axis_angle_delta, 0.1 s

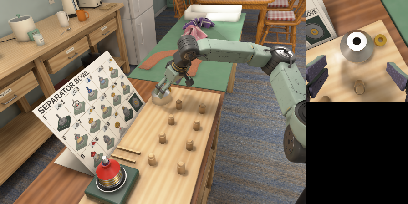R 728 -214 98, 42 -18 -89, -39 -92 0, 110. Base. Camera 418 532 648, 37 -70 -61, -91 -40 -9

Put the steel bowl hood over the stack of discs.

position: 1.9 -0.8 -1.3
